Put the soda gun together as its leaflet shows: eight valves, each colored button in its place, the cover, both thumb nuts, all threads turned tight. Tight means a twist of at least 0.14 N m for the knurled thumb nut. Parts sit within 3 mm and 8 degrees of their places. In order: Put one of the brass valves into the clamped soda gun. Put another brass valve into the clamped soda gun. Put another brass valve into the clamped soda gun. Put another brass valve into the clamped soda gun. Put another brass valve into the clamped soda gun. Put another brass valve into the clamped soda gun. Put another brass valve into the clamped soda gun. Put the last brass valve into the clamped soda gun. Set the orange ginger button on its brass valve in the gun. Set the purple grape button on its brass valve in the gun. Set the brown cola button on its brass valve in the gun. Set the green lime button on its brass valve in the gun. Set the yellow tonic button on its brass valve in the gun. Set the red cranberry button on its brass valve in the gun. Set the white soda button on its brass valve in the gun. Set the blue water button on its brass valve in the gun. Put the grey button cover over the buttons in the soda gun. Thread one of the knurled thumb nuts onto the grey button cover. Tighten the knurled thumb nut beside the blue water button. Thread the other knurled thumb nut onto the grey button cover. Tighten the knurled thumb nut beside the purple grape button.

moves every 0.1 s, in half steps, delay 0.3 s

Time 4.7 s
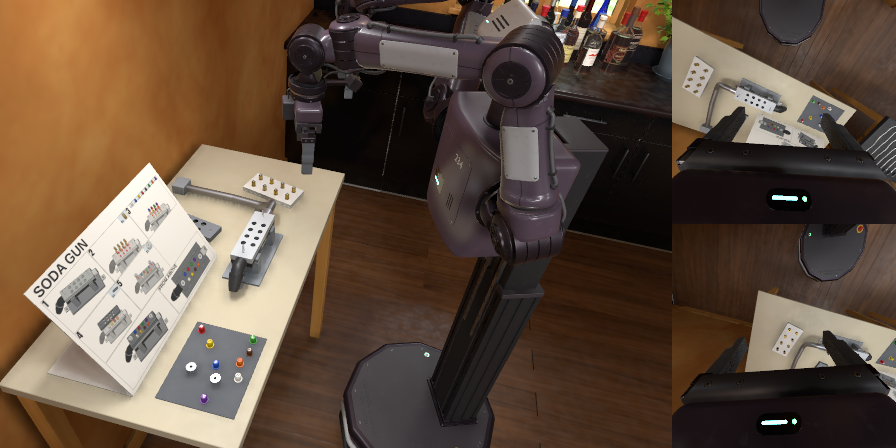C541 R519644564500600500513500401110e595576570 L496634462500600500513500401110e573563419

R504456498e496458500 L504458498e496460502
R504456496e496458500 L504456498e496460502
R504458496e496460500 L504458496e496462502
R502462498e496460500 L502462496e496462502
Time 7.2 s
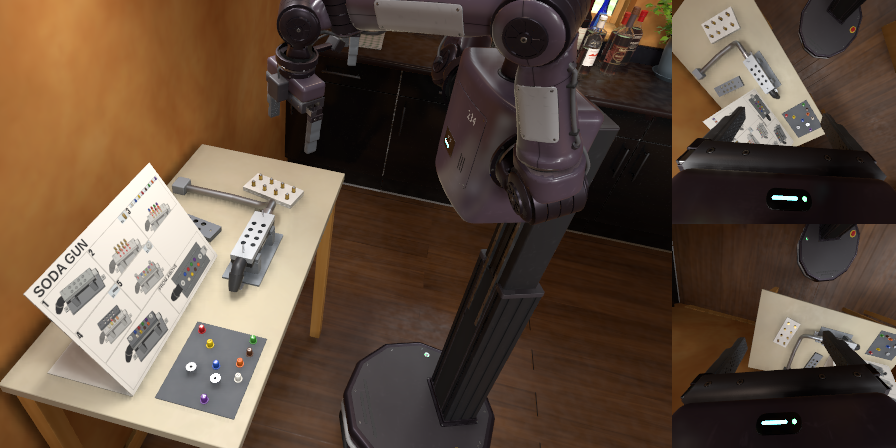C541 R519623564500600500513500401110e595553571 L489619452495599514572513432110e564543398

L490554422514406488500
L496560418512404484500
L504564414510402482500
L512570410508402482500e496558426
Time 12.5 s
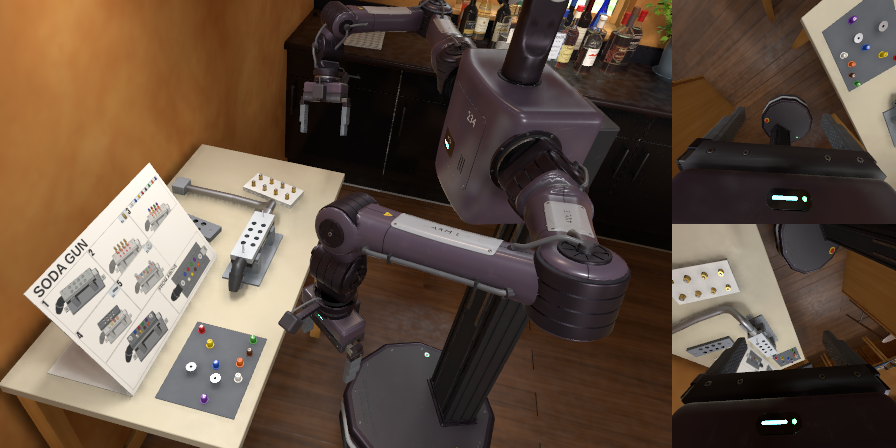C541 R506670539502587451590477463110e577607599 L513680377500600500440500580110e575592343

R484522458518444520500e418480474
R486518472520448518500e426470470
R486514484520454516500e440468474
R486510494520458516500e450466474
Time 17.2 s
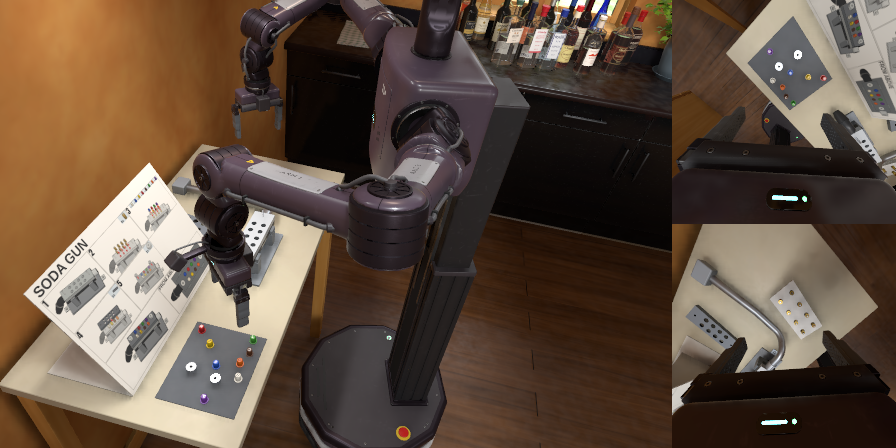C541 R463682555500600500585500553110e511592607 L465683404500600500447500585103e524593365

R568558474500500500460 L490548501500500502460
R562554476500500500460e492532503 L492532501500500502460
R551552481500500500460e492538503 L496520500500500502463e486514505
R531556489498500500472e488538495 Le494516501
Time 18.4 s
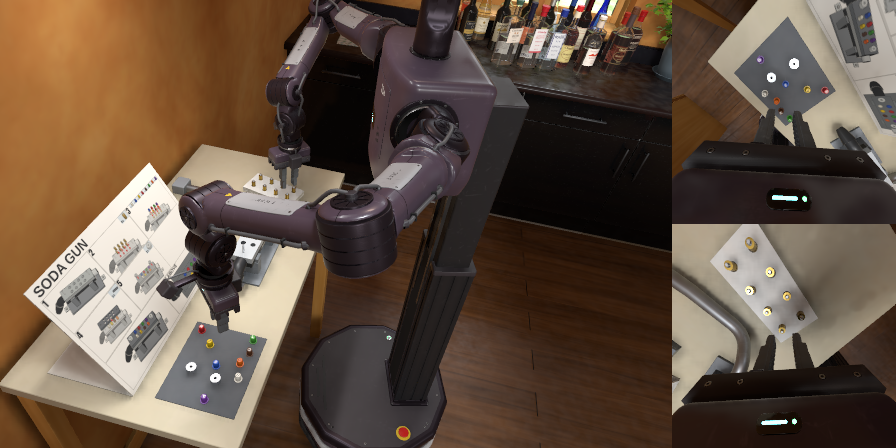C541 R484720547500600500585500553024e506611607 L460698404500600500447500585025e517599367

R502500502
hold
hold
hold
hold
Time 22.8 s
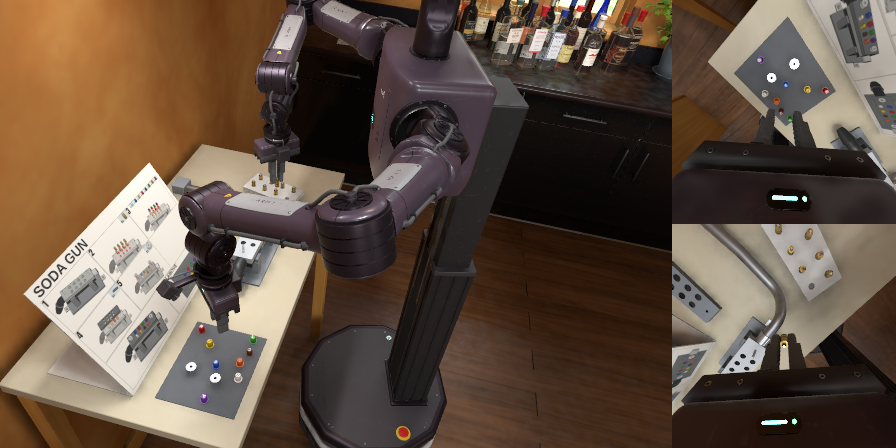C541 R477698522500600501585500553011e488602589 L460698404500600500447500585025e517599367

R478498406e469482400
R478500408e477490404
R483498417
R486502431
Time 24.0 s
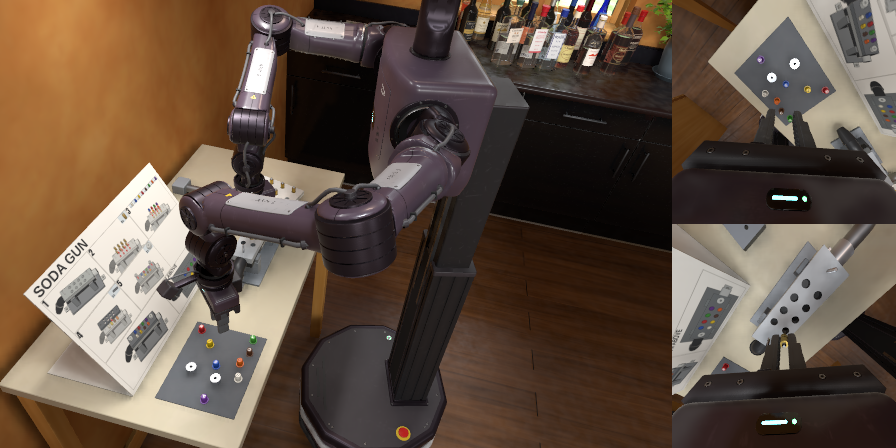C541 R466705478500600500585500553011e473605544 L460698404500600500447500585025e517598367

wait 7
R502498504
hold
hold
hold
R504506504
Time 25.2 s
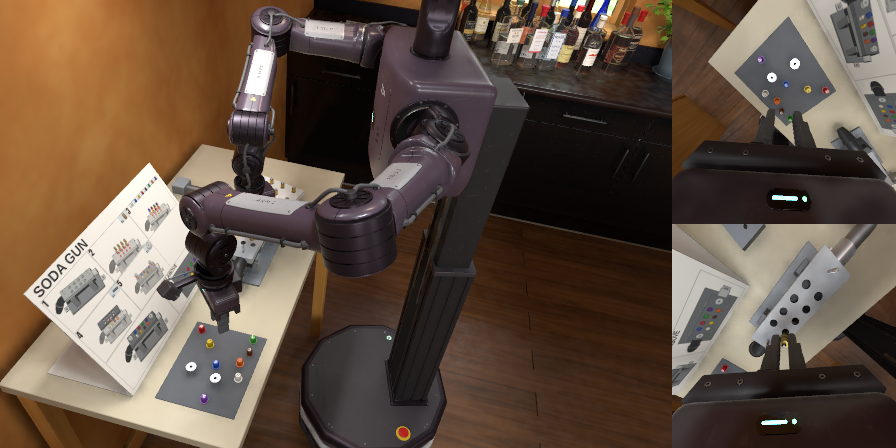C541 R466705478500600500585500553011e473605545 L460698404500600500447500585025e517598367

R506514503
R506518503
R504522502
R502524502
R500522502
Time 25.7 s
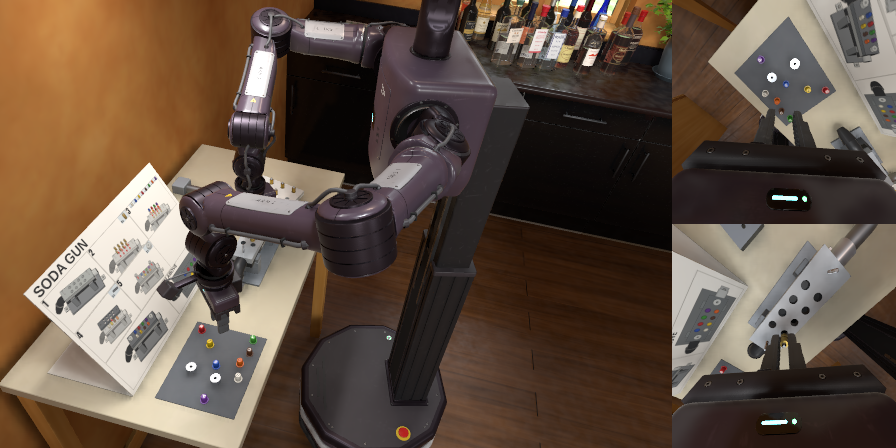C541 R467707478500600500585500553011e473606545 L460698404500600500447500585025e517598367

R502518502
R504512502
hold
hold
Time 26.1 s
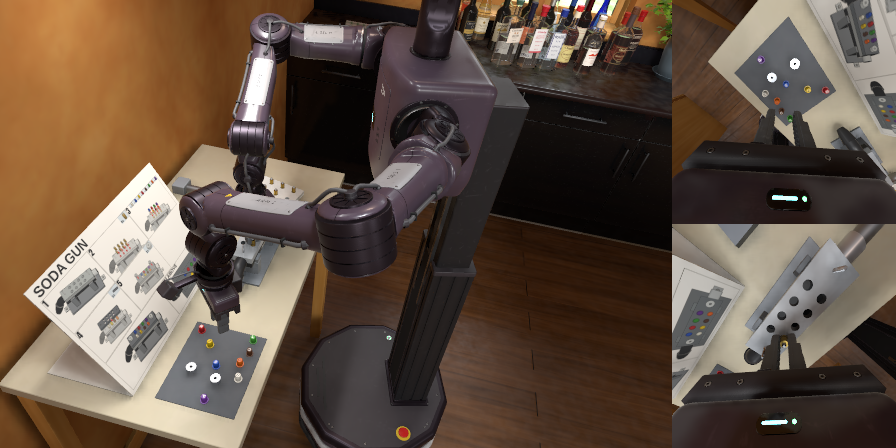C541 R467712478500600500585500553011e473609544 L460698404500600500447500585025e517598367

R500500502500500500510
R500500502500500500508
hold
hold
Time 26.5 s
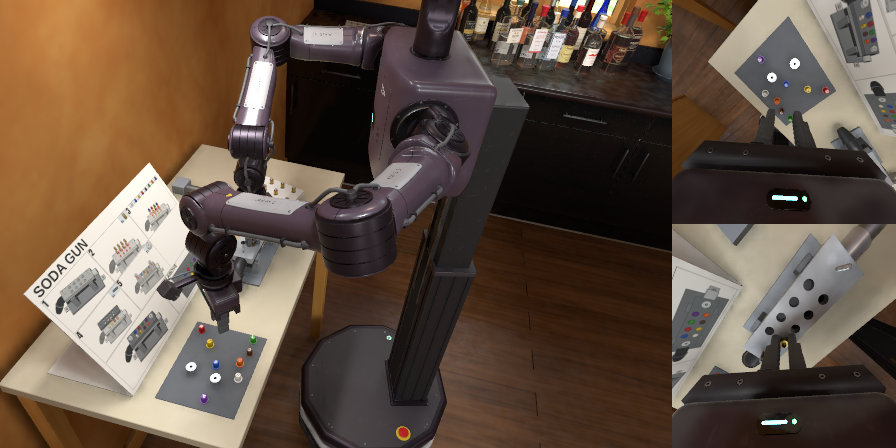C541 R467714478500600500585500553011e473610543 L461698404500600500447500585025e517598367

hold
hold
hold
hold
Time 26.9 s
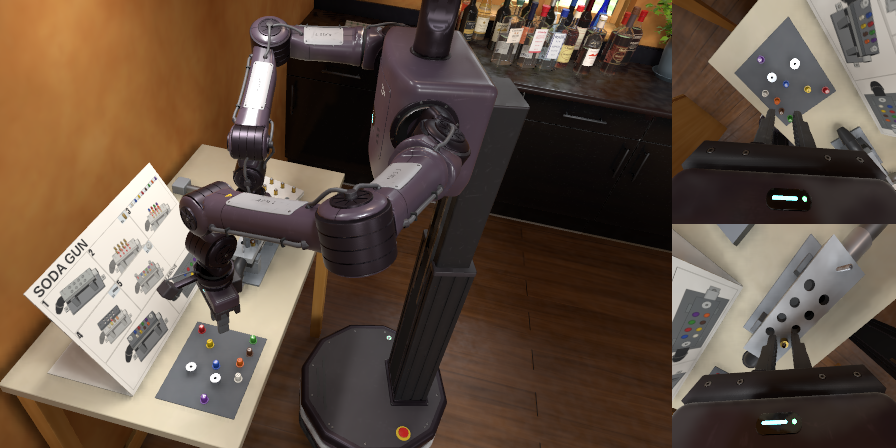C541 R467714478500600500585500553020e473610543 L460698404500600500447500585025e517598367

R504476504
R505458508500500500505e501468506
R506458518e501470516
R509470535e501482538
R518484563e505486558
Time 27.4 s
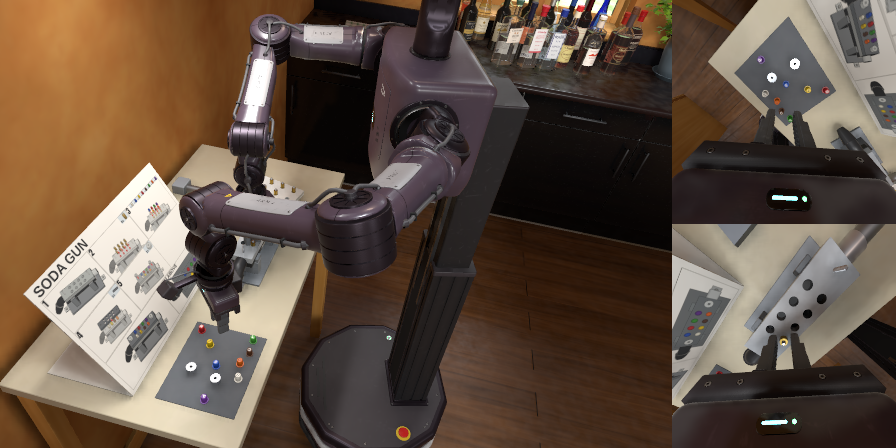C541 R467710478500600500585500553019e473609544 L460698404500600500447500585025e517598367

R524494588
R529500602
R529498604
R531500604
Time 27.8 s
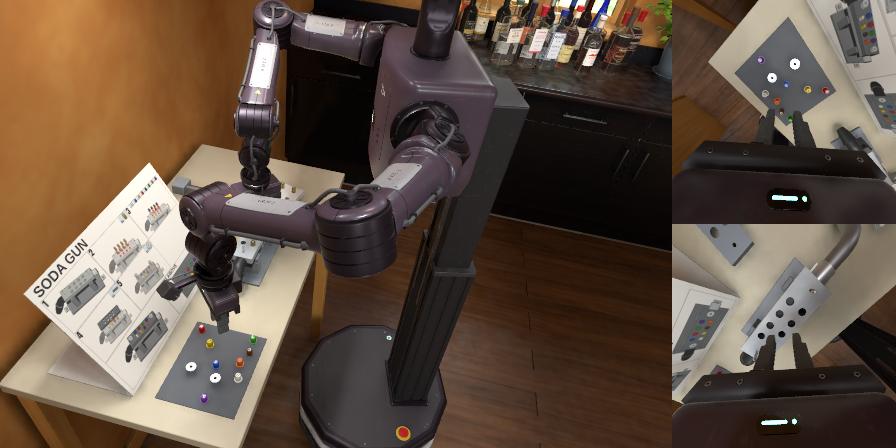C541 R469705488500600500585500553024e474603552 L460699403500600500447500585025e517598367

R531500604e543492595
R529498604e552490594
R529500606e562494593
R529500606e575498594
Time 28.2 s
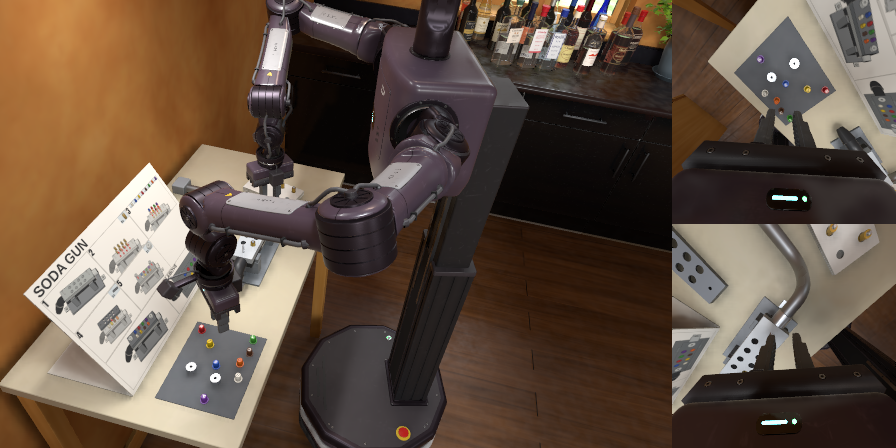C541 R476705511500600500585500553024e480602574 L460698404500600500447500585025e517598367

R531500604e586514591
R529502600500500500500e600526588
R528508594e599528570
R523524574e578530547
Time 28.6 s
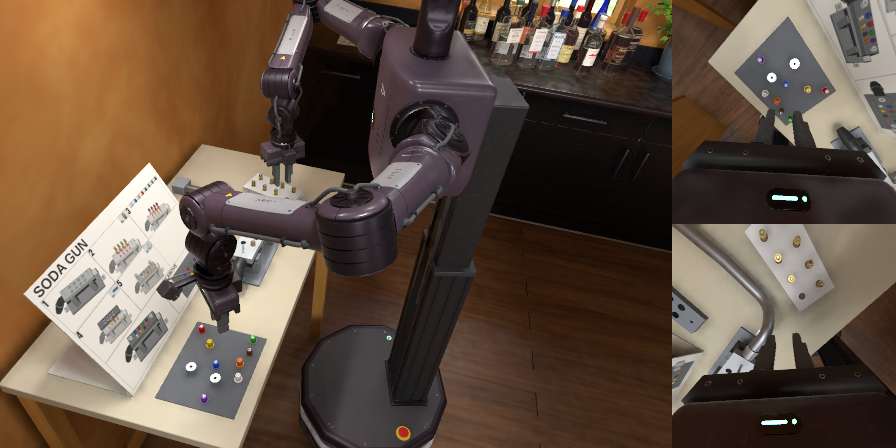C541 R481705534500600500585500553024e494601596 L460698404500600500447500585025e517598367

R515542555e551530528
R509558535e523530510
R506568518e498528500
R503556506
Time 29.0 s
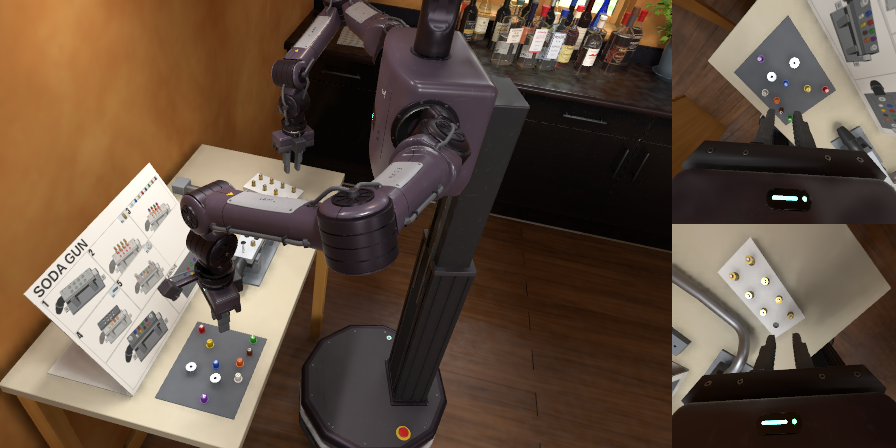C541 R487709553500600499585500553024e516607612 L461698404500600500447500585025e517598367

R502534502
R502514500
R504502500
hold
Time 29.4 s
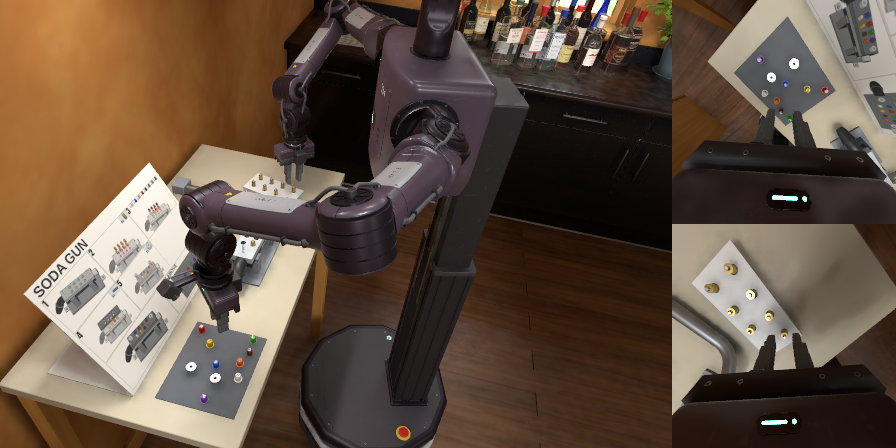C541 R487723557500600500585500553024e517613612 L460698404500600500447500585025e517598367

hold
hold
hold
hold
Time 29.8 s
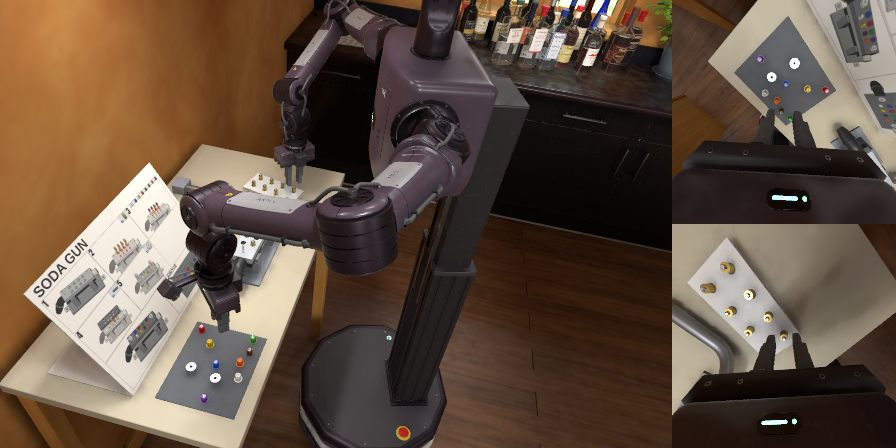C541 R488723557500600500585500553024e517613612 L461698404500600500447500585025e517598367

R502500498
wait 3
R502512500
R504526498
R504526498
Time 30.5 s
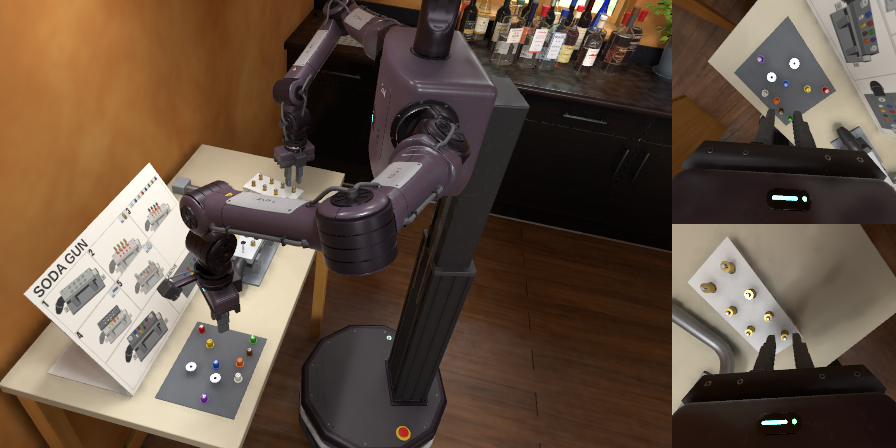C541 R487723556500600500585500553024e517614612 L460698404500600500447500585025e517598367

R502518500
R502508500
hold
hold
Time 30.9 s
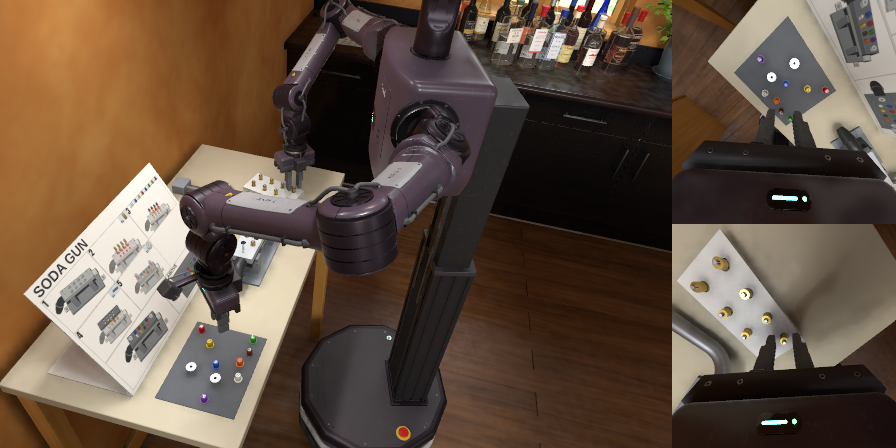C541 R488728556500600500585500553024e515615611 L460698404500600500447500585025e517598367

R502498500500500500476
hold
hold
hold
hold
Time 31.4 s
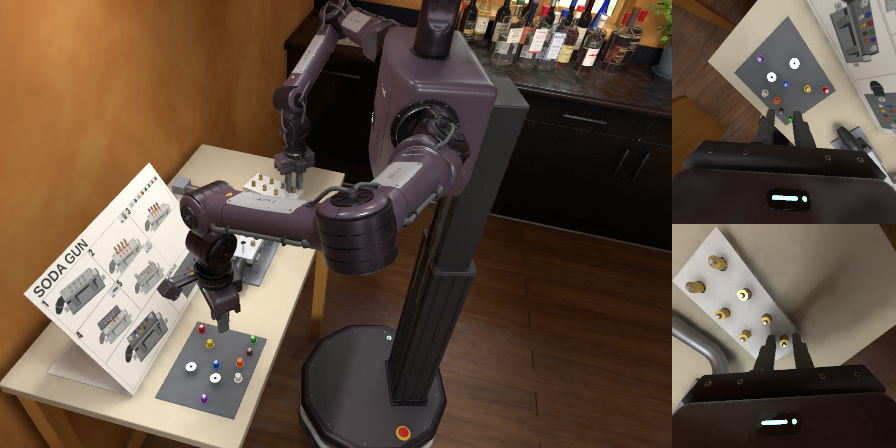C541 R488729556500600500585500553024e514616611 L461698404500600500447500585025e517598367

hold
hold
hold
R502478500
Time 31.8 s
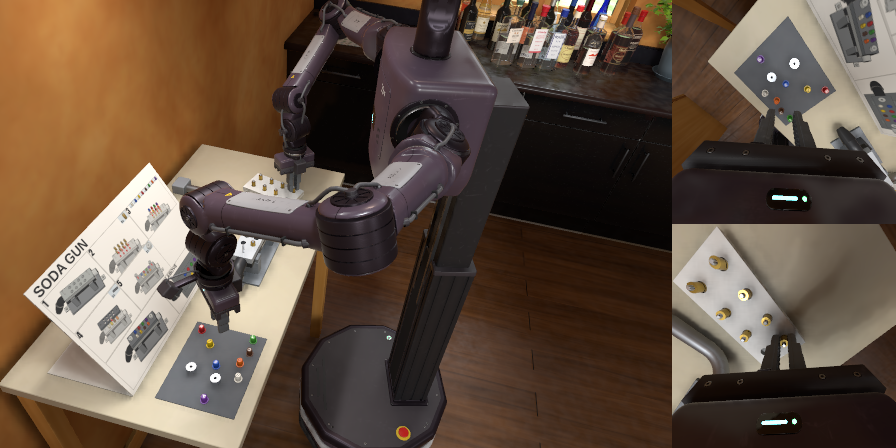C541 R488729556500600500585500553011e514616611 L460698404500600500447500585025e517598367

R502454500
R502428498
R499410494
R496410482
R491422469
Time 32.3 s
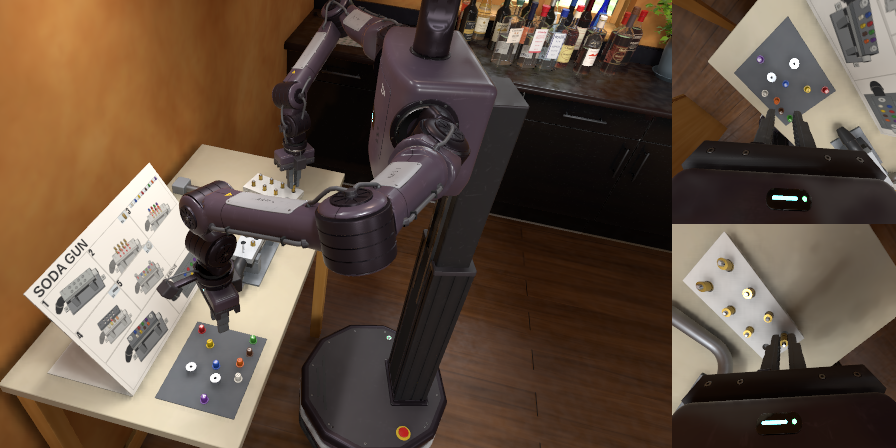C541 R488722556500600500585500553011e518613613 L460698404500600500447500585025e517598367

R486448453
R479472440
R473486424
R470494410
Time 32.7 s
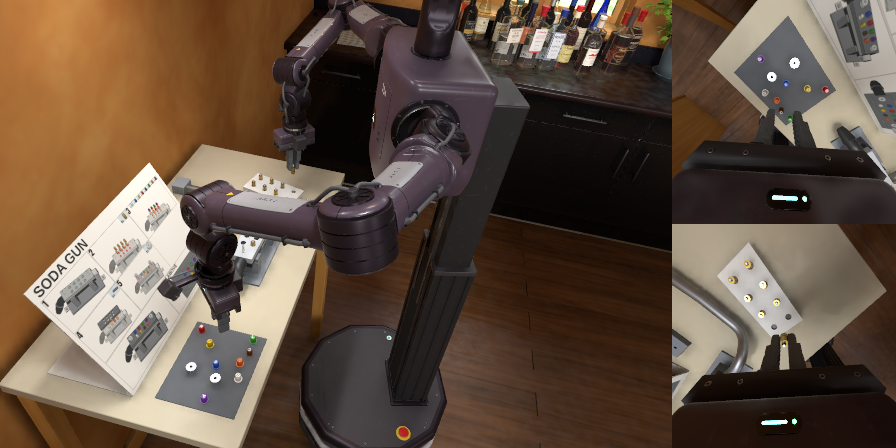C541 R486705552500600500585500553011e518609613 L461698404500600500447500585025e517598367

R467498404e404494416
R469500402e412476407
R467498404e426478408
R467498404e438494407
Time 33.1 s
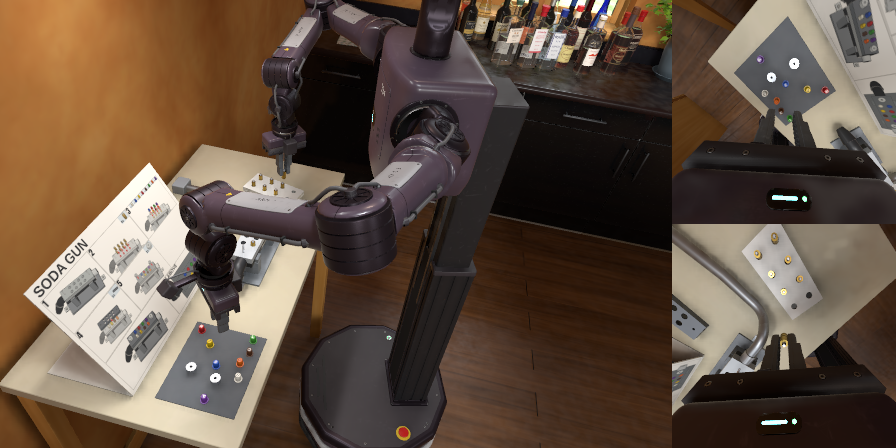C541 R479701533500600500585499553011e495607597 L460698404500600500447500585025e517598367

R467498404e448504408
R468498406e458508409
R470500406e465502405
R470498408e473482400
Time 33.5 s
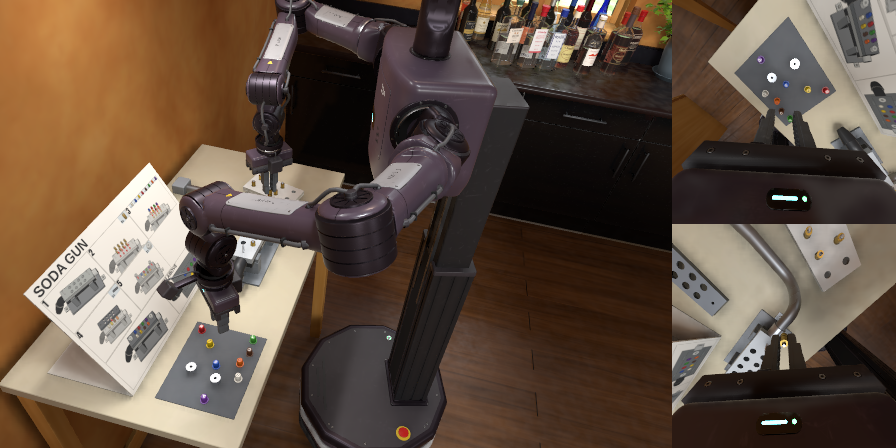C541 R473701514500600501585499553011e483605581 L460698404500600500447500585025e517598367

R470496414e482482405
R473502426
R481512447
R489522469
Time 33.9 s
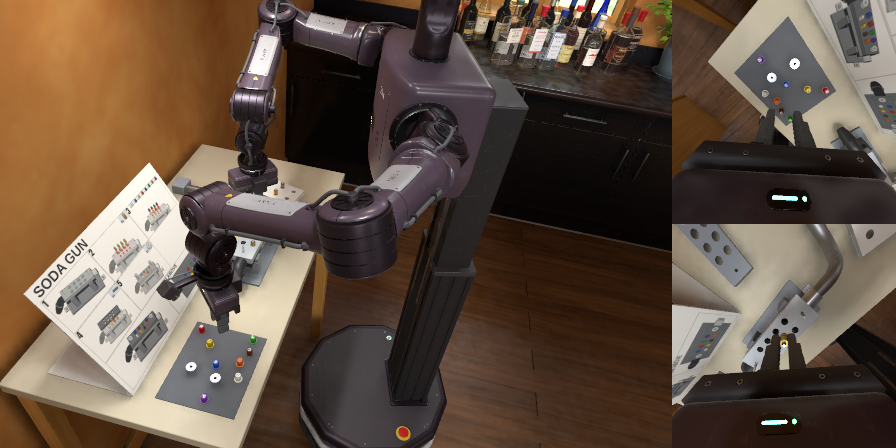C541 R464701490500600501585499553011e474603554 L460698404500600500447500585025e517599367

R497526488
R500524500
R502514502
hold
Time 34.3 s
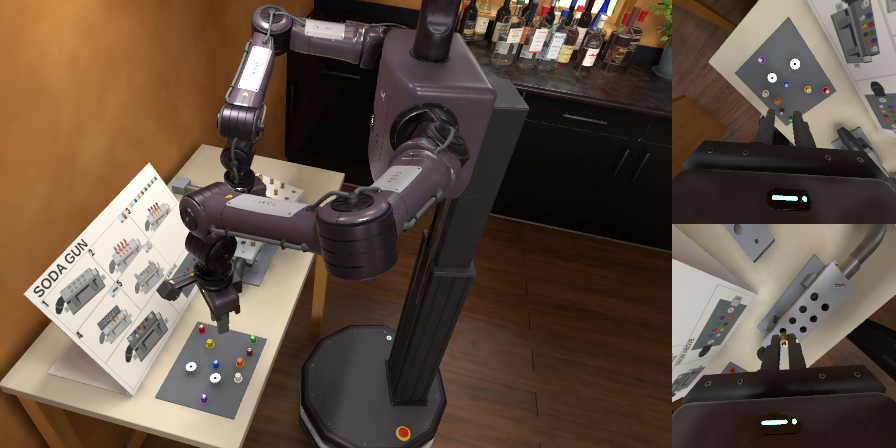C541 R460704479500600500585499553011e473605546 L460698403500600500447500585025e517599367

hold
hold
hold
hold
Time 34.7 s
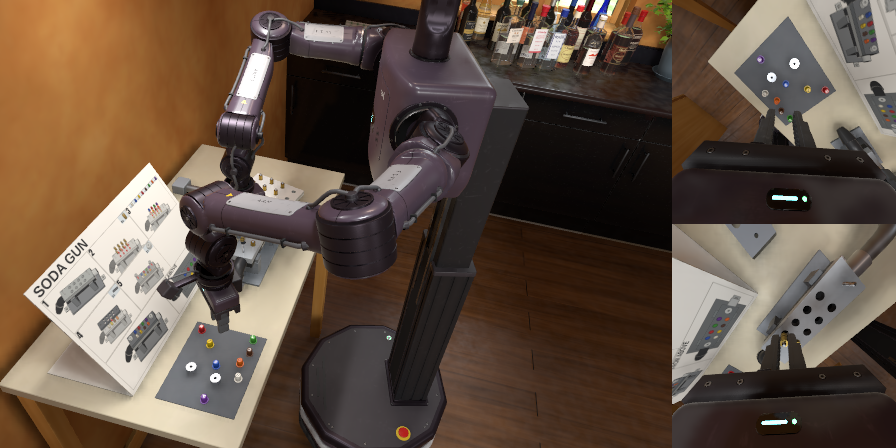C541 R460708479500600500585500553011e473607545 L460698404500600500447500585025e517599367

hold
R502498504
R503498506
hold
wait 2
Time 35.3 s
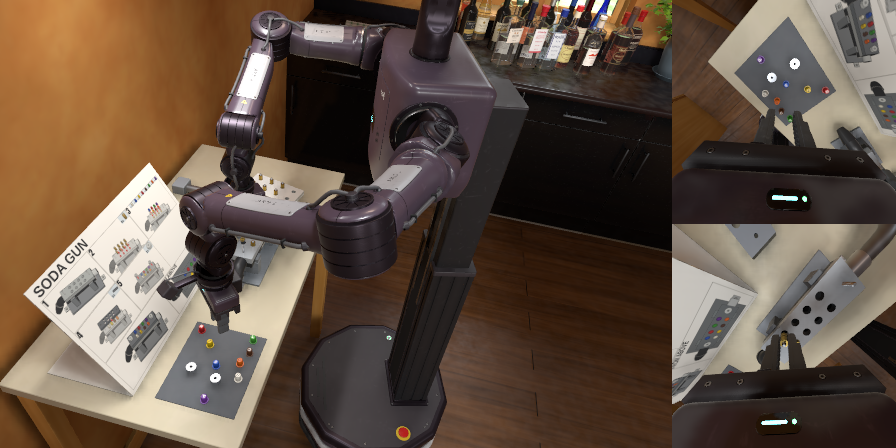C541 R460708479500600500585500553011e473607545 L460698404500600500447500585025e517599367

R502506502
R502514500
R502520502
R502522502
R502518502
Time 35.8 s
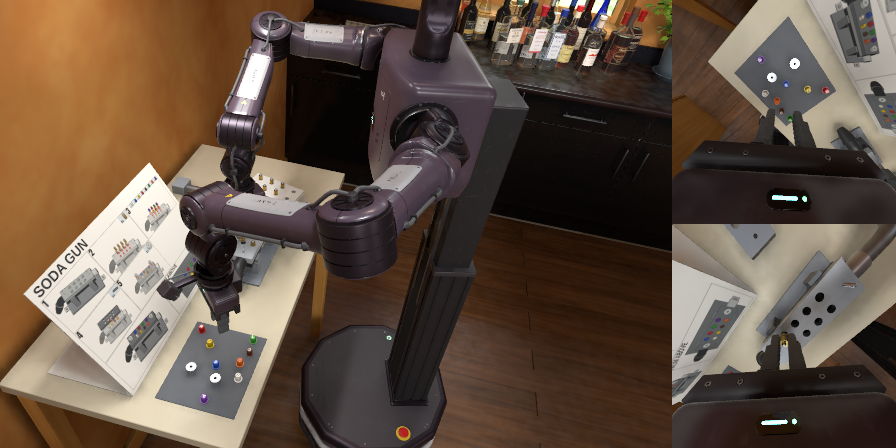C541 R460709479500600500585500553011e473608545 L461698404500600500447500585025e517599367

R502512502
R502506504
hold
hold
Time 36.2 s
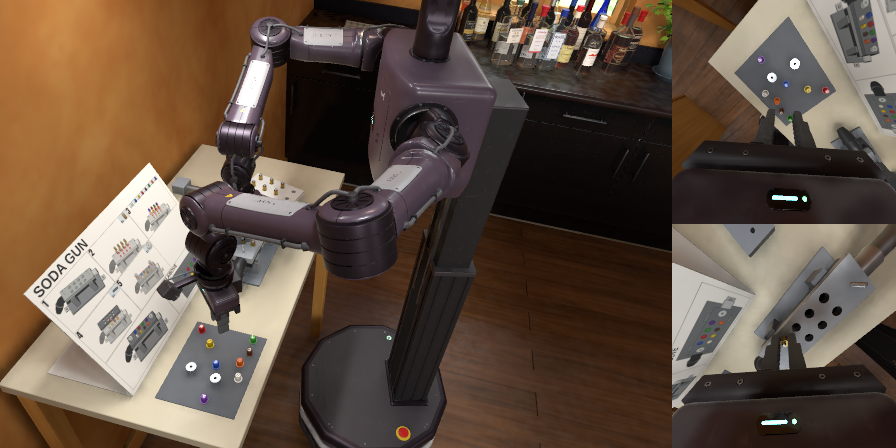C541 R460713479500600500585500553011e473611544 L460698404500600500447500585025e517599367

R502500504500500500510
R502500502500500500508
hold
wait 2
R502498502
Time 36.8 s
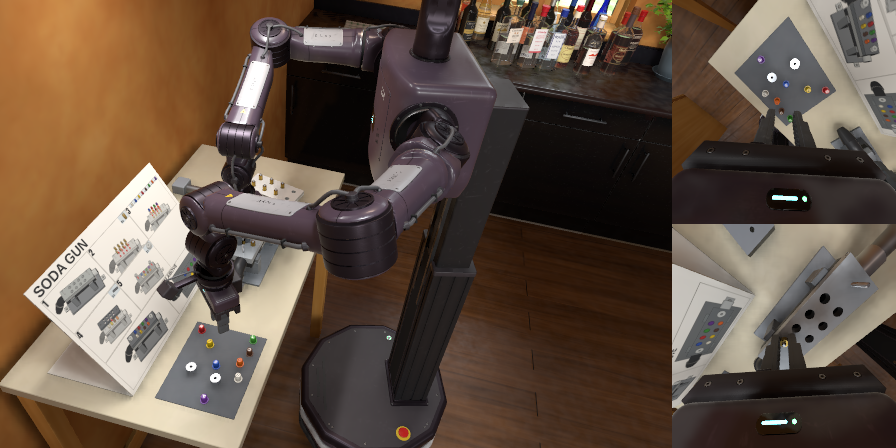C541 R460714479500600500585500553011e473611544 L461698404500600500447500585025e517599367

hold
hold
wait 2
R502480504
R503460506500500500505
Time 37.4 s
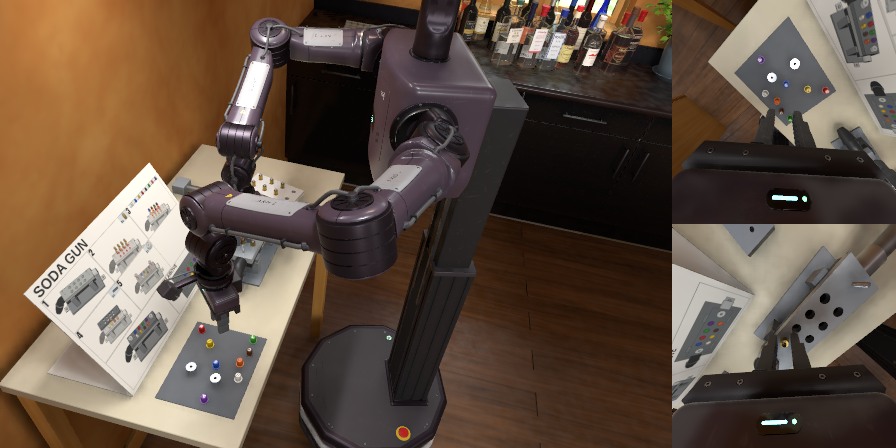C541 R460714479500600500585500553019e473611544 L461698404500600500447500585025e517599367

R503458514
R509466529
R513480555e504480548
R517492579e510484565
